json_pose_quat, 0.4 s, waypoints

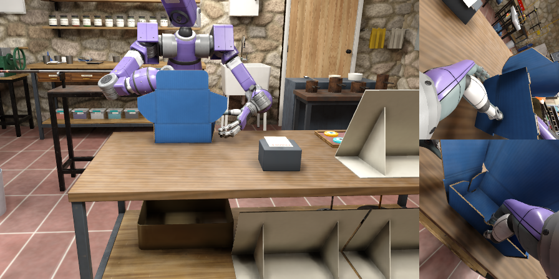R 457 -61 44, -11 2 -99, 98 14 -11, 0, tips 15 39 124, 21 52 125, 4 49 124, -13 46 120. L 549 101 74, -9 -98 -17, -89 1 45, 92, tips 16 7 124, 21 -100 125, 4 -100 125, -12 -100 121. Base. Camera 1902 -138 416, -95 14 -29, 14 99 1
{"right": {"position": [0.457, -0.061, 0.044], "rotation": [0.047, -0.654, -0.755, 0.030], "gripper": 0.000, "thumb": [0.015, 0.039, 0.124], "index": [0.021, 0.052, 0.125], "middle": [0.004, 0.049, 0.124], "ring": [-0.013, 0.046, 0.120]}, "left": {"position": [0.549, 0.101, 0.074], "rotation": [0.566, 0.634, -0.427, 0.309], "gripper": 0.092, "thumb": [0.016, 0.007, 0.124], "index": [0.021, -0.100, 0.125], "middle": [0.004, -0.100, 0.125], "ring": [-0.012, -0.100, 0.121]}, "base": [0.000, 0.000, 0.000]}

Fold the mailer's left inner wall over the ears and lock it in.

{"right": {"position": [0.455, -0.061, 0.038], "rotation": [0.050, -0.653, -0.755, 0.034], "thumb": [0.017, 0.066, 0.111], "index": [0.019, 0.033, 0.116], "middle": [0.004, 0.046, 0.122], "ring": [-0.012, 0.043, 0.119]}, "left": {"position": [0.550, 0.078, 0.087], "rotation": [0.579, 0.701, -0.345, 0.235], "gripper": 0.091, "thumb": [0.017, 0.007, 0.124], "index": [0.021, -0.099, 0.125]}}
